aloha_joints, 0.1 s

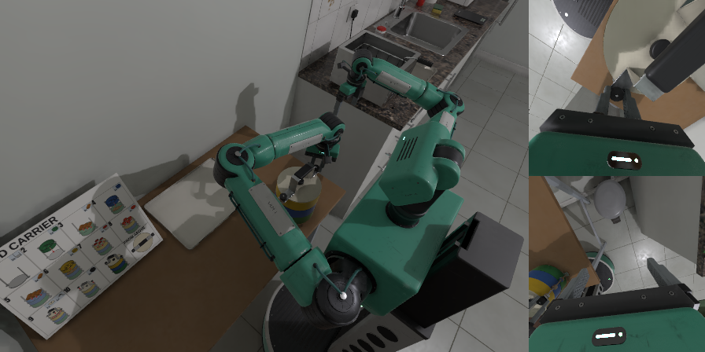R joints 104 85 -86 112 -82 106 -143, 447 -500 250, 0 0 -100, -16 -99 0, 110. L joints 102 -10 -92 97 -79 85 43, 372 -200 177, 1 0 -100, 89 45 1, 23. Torso joints 577. Base. Camera 93 538 1034, 36 -52 -78, -76 -65 8
[1.776, -0.174, -1.602, 1.695, -1.387, 1.484, 0.756, 0.21, 1.820, 1.487, -1.495, 1.954, -1.428, 1.857, -2.495, 1.00, 0.577, 0.000, 0.000, 0.000]

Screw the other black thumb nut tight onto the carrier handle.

[1.749, -0.172, -1.582, 1.703, -1.420, 1.508, 0.262, 0.00, 1.820, 1.487, -1.495, 1.954, -1.428, 1.857, -2.495, 1.00, 0.577, 0.000, 0.000, 0.000]
